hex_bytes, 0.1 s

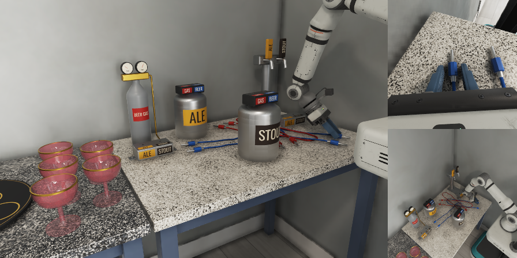R 536 359 981, 57 71 -41, -58 0 -81, 32. Camera 375, -1 31 95, 100 4 0

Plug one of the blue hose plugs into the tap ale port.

800800800800800800FAF
